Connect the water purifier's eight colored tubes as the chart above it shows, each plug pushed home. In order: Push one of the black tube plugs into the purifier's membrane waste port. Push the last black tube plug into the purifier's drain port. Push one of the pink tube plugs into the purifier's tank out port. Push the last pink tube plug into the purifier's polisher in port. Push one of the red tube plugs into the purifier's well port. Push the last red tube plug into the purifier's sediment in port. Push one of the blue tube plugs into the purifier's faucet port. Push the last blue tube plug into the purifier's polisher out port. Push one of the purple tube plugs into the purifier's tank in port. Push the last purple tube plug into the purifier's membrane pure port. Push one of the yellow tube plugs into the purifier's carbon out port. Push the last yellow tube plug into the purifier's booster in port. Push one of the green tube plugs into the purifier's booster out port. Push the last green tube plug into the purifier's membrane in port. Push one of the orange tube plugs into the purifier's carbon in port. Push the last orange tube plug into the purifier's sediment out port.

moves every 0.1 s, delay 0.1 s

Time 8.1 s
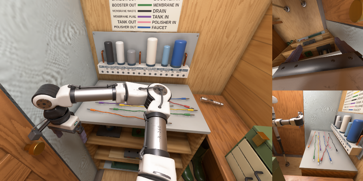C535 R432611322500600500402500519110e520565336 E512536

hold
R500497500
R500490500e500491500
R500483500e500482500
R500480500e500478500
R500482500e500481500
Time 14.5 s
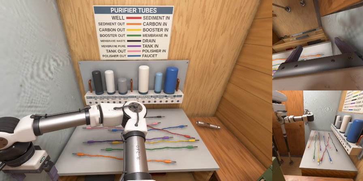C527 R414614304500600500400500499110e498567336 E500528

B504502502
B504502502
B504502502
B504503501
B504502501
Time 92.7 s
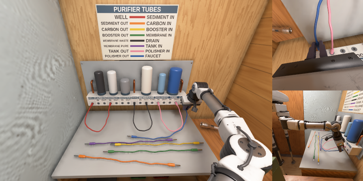C527 R585619413499592540400500497013e574572300 E500528

hold
R500500500
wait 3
R499496502491500500500
R498493503484500500500
R496494505488500500500
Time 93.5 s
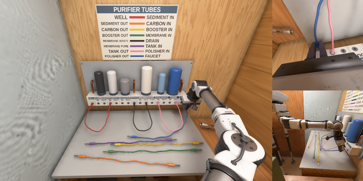C527 R585617414498594533400499497013e572571303 E500528

R499497504495500499500
R501499504
R500499506
R499500510
R500500511
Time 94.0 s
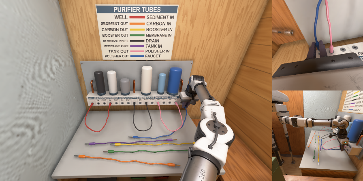C527 R584616416499597525400500497013e561569314 E500528

R501500514
R500499512
R499499508501501499500
R500499504
hold
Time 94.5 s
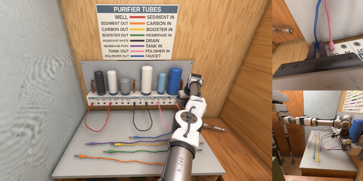C527 R584617421499597525400500497013e545570326 E500528

hold
R500499502501500500510e508498495
R500499501e516498489
hold
R500499501502500500500
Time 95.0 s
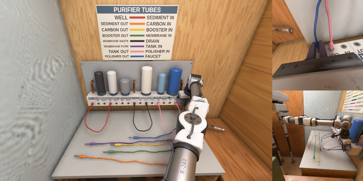C527 R584617421499597525400500497013e548570324 E500528

R501500502506500500500
R501500502510500500500
R500500502513500501500
R499500502515500501500
R499500502513500501500
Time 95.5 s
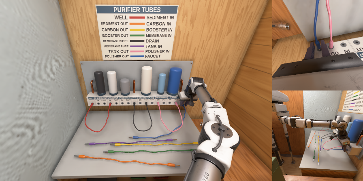C527 R584617422499592540400500497023e563570312 E500528

hold
hold
R500500500
hold
hold
hold
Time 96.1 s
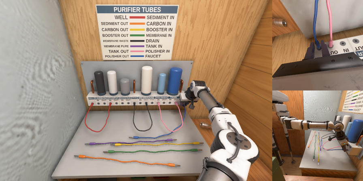C527 R584616422499588548400500497023e570572305 E500528

R500500499
hold
hold
hold
R500501500
R500501501501500500478
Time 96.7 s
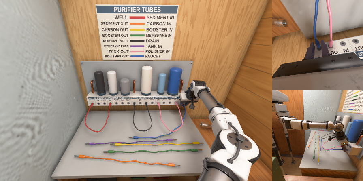C527 R584616422499588548400500497023e571572304 E500528

hold
R500500500500500500500
hold
R500500500
R500500503e497497502
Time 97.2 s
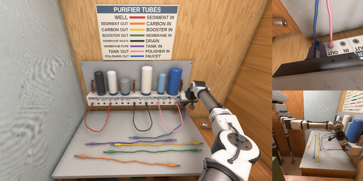C527 R584617422499588548400500497012e571572304 E500528

R500500505
R500500510
R500500513
R500500514
R500500512
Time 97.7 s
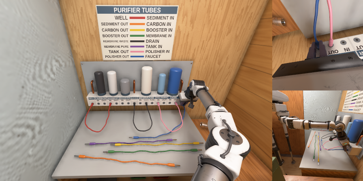C527 R584617425498588547400500497012e568572308 E500528

hold
hold
R500500504
R500500500
R500500499
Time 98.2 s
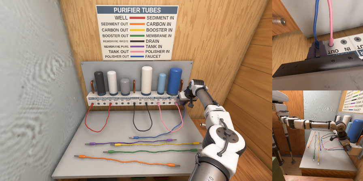C527 R584617425498588547400500497012e566572310 E500528

hold
hold
R500500499500500500520
hold
R500500500
hold
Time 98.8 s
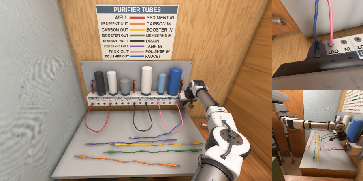C527 R584617425499588548400500497019e568572308 E500528

hold
hold
R500499499
R500492492
R500485481
R501485465e527485463
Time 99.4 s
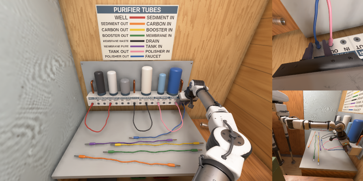C527 R584616424499588548400500497032e569572306 E500528

R498489453500498500500e532487449
R486496448500491501500e531495445
R470500450500483501500e525501450
R457502455500477500500e518505459
R449502461500473500500e512508470
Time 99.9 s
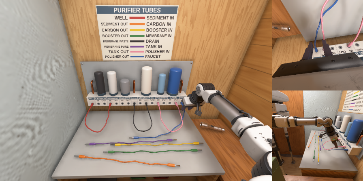C527 R576611398491587548402501481032e585568277 E500528

R446502465500471501500e508509479
R445504466500471501500e506512485
R445509467500471501500e505516488
R446515468500470501500e503517494
R449523469499470501500
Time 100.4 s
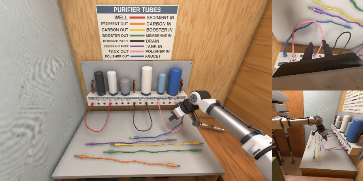C527 R551613381471587540420501439032e589573269 E500528

R451530470500471500500
R453534471500471501500e499525505
R455536472500471501500
R455536473500472501500
R455536478500474500500e493523517
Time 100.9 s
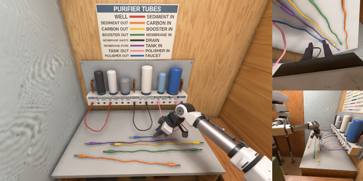C527 R525627365454587520463501407032e589584270 E500528

R462531496500482500500e490516525
R470524517500492500500e486510534
R482515534499498500500e484507537
R492506541e483503536
R498500535500500500500e486499528
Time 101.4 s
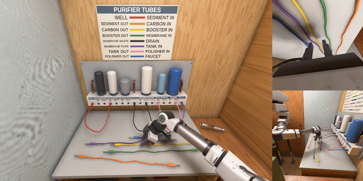C527 R507643367450587506489501401032e583594284 E500528

R500499524e491497517
R500499513
R500499505
hold
hold
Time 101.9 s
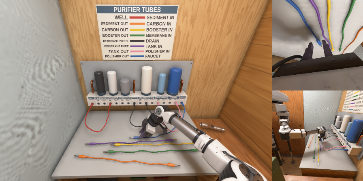C527 R507643378450586506490501401032e578593294 E500528

R494501502
R487503504
R483509505500499500500
R484513505
R490514503
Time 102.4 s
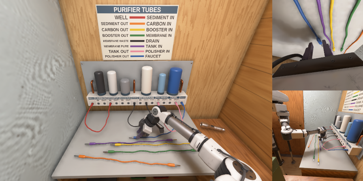C527 R501645379450586506490501400032e576594296 E500528

R497512501
hold
R500502500
R500502500500500500468
hold
hold
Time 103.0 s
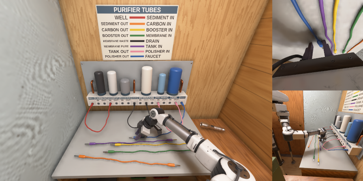C527 R500649380450586505490501400032e574597298 E500528

hold
R500502501501500499500
hold
hold
hold
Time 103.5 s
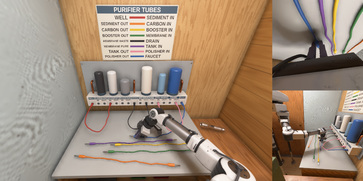C527 R500649380450587506490501400012e574597298 E500528

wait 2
R504492500e503492498
R509483496
R516482483
R520488469
R516494459e520498463
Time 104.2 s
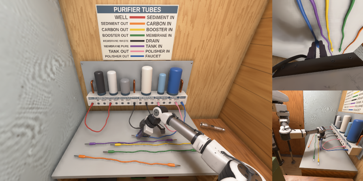C527 R505643375451587507490502401012e578594294 E500528

R510497454499500501500e519498460
R512494455499505501500e518496456
R519487463499511500500
R533480482499519500500
R546476501499525501500e510485462
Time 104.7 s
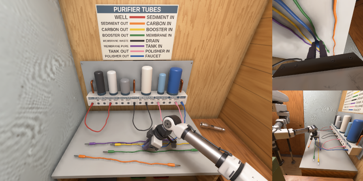C527 R514638354451587512479502402012e588591271 E500528

R554476512500528501500e507484468
R556477515500529500500e505483473
R555478518500529500500e503483481
R551478524500529500500e501482493
R541478535500529500500e499479509
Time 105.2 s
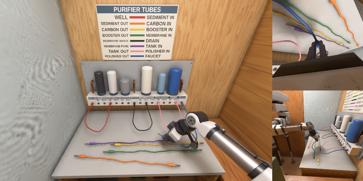C527 R542626362463586534432500426012e591583255 E500528

R529477545500529500500e496474525
R515479553500529500500e493473536
R505481557501529499500e488473546
R500484559501529499500e483475552
R499488559501527500500e478479554
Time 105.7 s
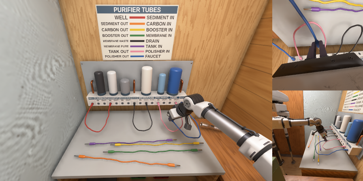C527 R553615388486586548404500472012e588570270 E500528

R498496556501520500500e476487552
R498503550501512499500
R498507537500505499500
R499508523
R499505510
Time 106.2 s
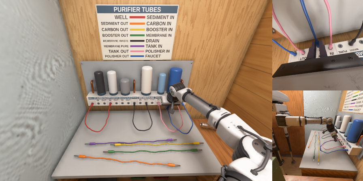C527 R552615412499586550400500498012e577566294 E500528

R499502503
hold
hold
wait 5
R499501503
R499502507
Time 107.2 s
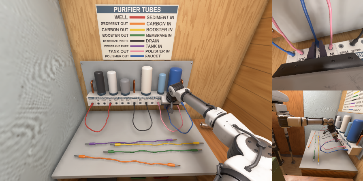C527 R552615414499586550400500497012e576567297 E500528

R499502508
R499500508
R500499508
R500499510
R500500512e492499511
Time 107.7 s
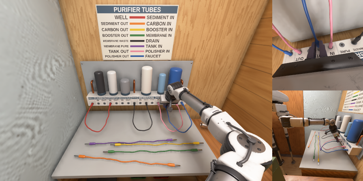C527 R551616419499586550400500497012e573568300 E500528

R500500513e492499509
R500500515e491501510
R500500515
R500500515
R500500513
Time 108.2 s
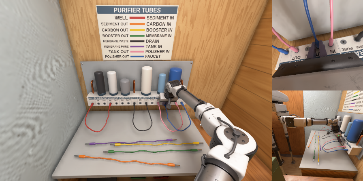C527 R551616425498587549400500497012e569569306 E500528

R500500509
R500500508
R500500504
R500500500
R500500499
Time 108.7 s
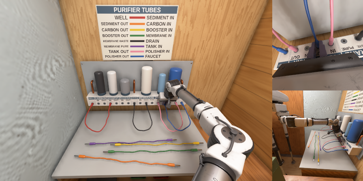C527 R551616425499587549400500497012e568569307 E500528

R500500499
R500500499501500500500
hold
hold
R500500499500500500517
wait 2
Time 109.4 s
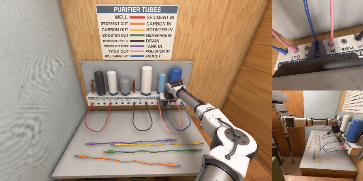C527 R551616425499586551400500497012e569569306 E500528

R500500500
hold
R500500500
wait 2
R500498499
R500492491
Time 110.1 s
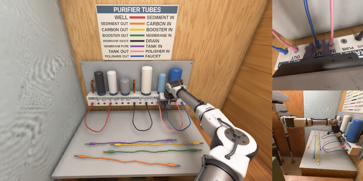C527 R551616425499586551400500497029e569569306 E500528

R501485481e511488484
R501485465e520485469
R501490451499502501500e525486459
R501496446499510501500e522483457
R501499447498519501500e515479462
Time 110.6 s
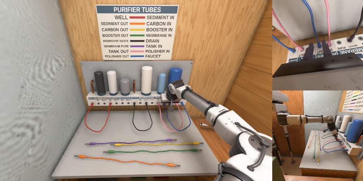C527 R552610411499586551400500499029e577564293 E500528

R500501451498526501500e508477470
R500503455498529501500e502476479
R498508457497530501500e501485486
R496513459497531502500e503501493
R494519463498531502500e503508500
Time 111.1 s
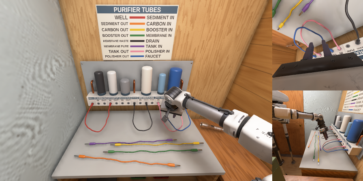C527 R552611385520587544410500543029e581553279 E500528

R493525466498530502500e500507506
R491530470498530502500e497505512
R491534474498531502500e495510518
R492538481499530502500e494515522
R495540488499529502500e494519523
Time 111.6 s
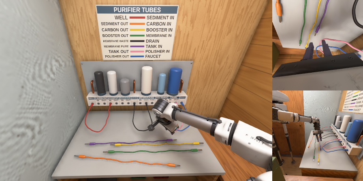C527 R548625367537590525447499585029e581557282 E500528

R497538503499523501500
R498534518499515501500
R499521523500507501500
R500507519
R500500511
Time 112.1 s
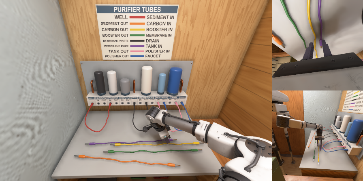C527 R546643370541591509480499598029e577568295 E500528

R500499505
R500500502
hold
hold
hold
R506502500
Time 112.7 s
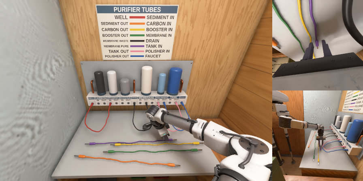C527 R546643374541591510480499598029e576569297 E500528

R511504501e502499497
R514509501e502501497
R513514501
R508515501
R503511501
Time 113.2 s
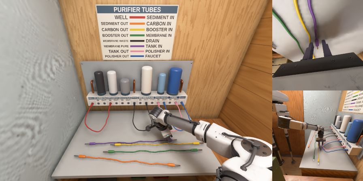C527 R551647374541591509479499598029e577570296 E500528

hold
R500508501500500500471
hold
hold
hold
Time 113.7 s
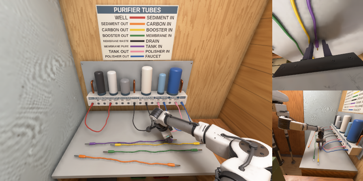C527 R552648374542590509480500598025e577571297 E500528

hold
R500503501
hold
hold
R496492500
R492483497
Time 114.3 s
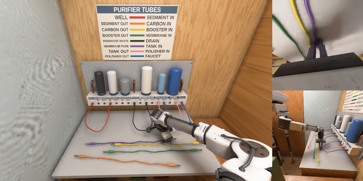C527 R552649374541591509480499598013e577572296 E500528

R488480484e503485492
R486481473500497500500e506484486
R492474479500488500500e509480478
R501464493499479500500e509477474
R506459506499473500500e507478475
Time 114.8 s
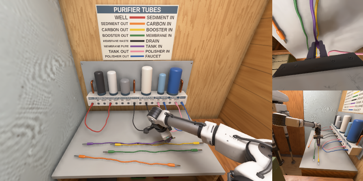C527 R547637366540591515468498595013e579564290 E500528

R508461515500471500500e506482477
R510465521500471499500
R511468526500471499500
R513472529500470500500
R514476532500470500500e503503495
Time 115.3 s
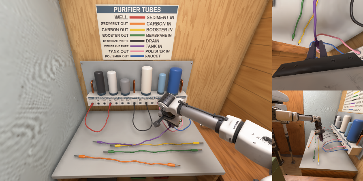C527 R553616378525591534421499561013e583557279 E500528

R516483535501470499500e501507503
R516489538501470499500e500513509
R516496539500470499500e498518515
R515501540500472499500e494519523
R511507543501478499500e489519531
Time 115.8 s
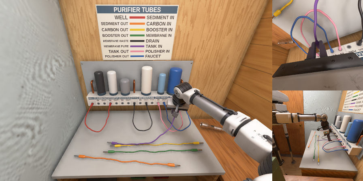C527 R560611395506591542401500515013e582562283 E500528

R507511544501486500500e484516536
R503512535500493499500
R501509522
R499505510
hold
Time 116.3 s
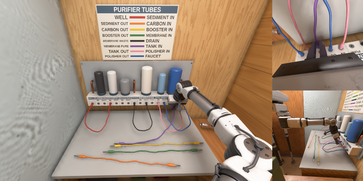C527 R563616413499591542400500497013e575569297 E500528

R500500501
hold
hold
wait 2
R499501503
R499502507
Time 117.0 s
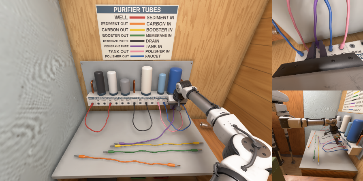C527 R562616413499590543400500497013e575570298 E500528

R499502509
R500500508
R500499509
R500499510
R499500512
